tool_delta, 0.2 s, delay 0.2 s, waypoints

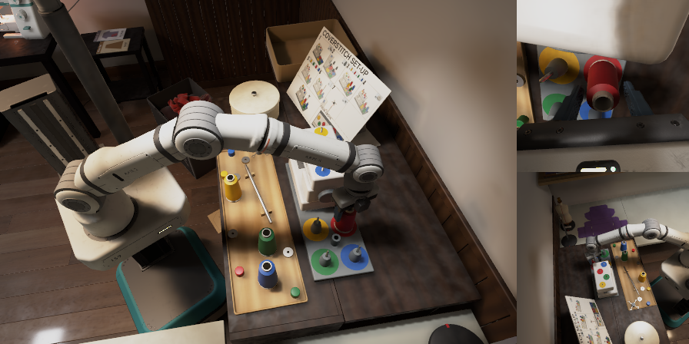R 214 791 443, 0 100 0, 92 0 39, 60. Base. Camera 1762, -4 80 60, 100 5 0

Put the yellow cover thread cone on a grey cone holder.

R505483442501500500500 B500500500
